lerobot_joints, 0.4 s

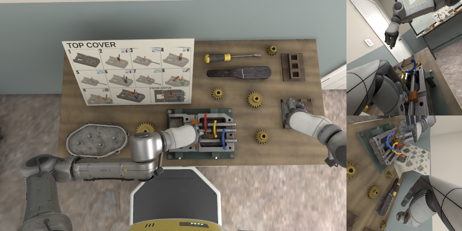R joints -18 47 20 120 -99 57 86, 458 -392 195, 72 -17 -68, 21 98 -2, 6, tips 16 35 134, 17 67 136, 7 47 80, -11 44 71. L joints 25 35 -74 131 14 -46 25, 361 -76 91, 7 -33 -94, -31 89 -33, 0, tips 22 -48 87, 19 -50 134, 6 -47 80, -11 -43 72. Torso joints 818. Base. Camera 273 -6 1051, 18 1 -98, -1 -100 -1
{"right_j1.pos": -17.9, "right_j2.pos": 47.2, "right_j3.pos": 20.1, "right_j4.pos": 120.4, "right_j5.pos": -99.1, "right_j6.pos": 57.4, "right_j7.pos": 85.9, "right_grip.pos": 6, "right_thumb_x.pos": 15.9, "right_thumb_y.pos": 34.7, "right_thumb_z.pos": 134.5, "right_index_x.pos": 16.7, "right_index_y.pos": 67.0, "right_index_z.pos": 135.8, "right_middle_x.pos": 6.5, "right_middle_y.pos": 47.3, "right_middle_z.pos": 80.3, "right_ring_x.pos": -10.9, "right_ring_y.pos": 43.6, "right_ring_z.pos": 71.0, "left_j1.pos": 25.0, "left_j2.pos": 34.5, "left_j3.pos": -74.4, "left_j4.pos": 131.4, "left_j5.pos": 13.7, "left_j6.pos": -46.5, "left_j7.pos": 25.0, "left_grip.pos": 0, "left_thumb_x.pos": 22.5, "left_thumb_y.pos": -47.7, "left_thumb_z.pos": 86.9, "left_index_x.pos": 18.8, "left_index_y.pos": -50.4, "left_index_z.pos": 133.9, "left_middle_x.pos": 6.5, "left_middle_y.pos": -47.1, "left_middle_z.pos": 80.0, "left_ring_x.pos": -11.1, "left_ring_y.pos": -43.2, "left_ring_z.pos": 71.5, "t1.pos": 817.5, "forward.pos": 0.0, "left.pos": 0.0, "turn_left.pos": 0.0}

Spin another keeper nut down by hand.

{"right_j1.pos": -17.7, "right_j2.pos": 47.3, "right_j3.pos": 19.9, "right_j4.pos": 120.2, "right_j5.pos": -99.2, "right_j6.pos": 57.5, "right_j7.pos": 85.9, "right_grip.pos": 6, "right_thumb_x.pos": 15.9, "right_thumb_y.pos": 34.5, "right_thumb_z.pos": 134.4, "right_index_x.pos": 16.1, "right_index_y.pos": 67.2, "right_index_z.pos": 135.8, "right_middle_x.pos": 6.5, "right_middle_y.pos": 47.4, "right_middle_z.pos": 80.4, "right_ring_x.pos": -10.9, "right_ring_y.pos": 43.7, "right_ring_z.pos": 70.7, "left_j1.pos": 26.8, "left_j2.pos": 35.5, "left_j3.pos": -73.5, "left_j4.pos": 130.0, "left_j5.pos": 16.5, "left_j6.pos": -44.5, "left_j7.pos": 24.6, "left_grip.pos": 0, "left_thumb_x.pos": 22.4, "left_thumb_y.pos": -47.9, "left_thumb_z.pos": 87.4, "left_index_x.pos": 18.3, "left_index_y.pos": -50.4, "left_index_z.pos": 133.7, "left_middle_x.pos": 6.5, "left_middle_y.pos": -47.2, "left_middle_z.pos": 80.3, "left_ring_x.pos": -11.1, "left_ring_y.pos": -43.2, "left_ring_z.pos": 71.4, "t1.pos": 817.5, "forward.pos": -0.1, "left.pos": 0.0, "turn_left.pos": 0.0}
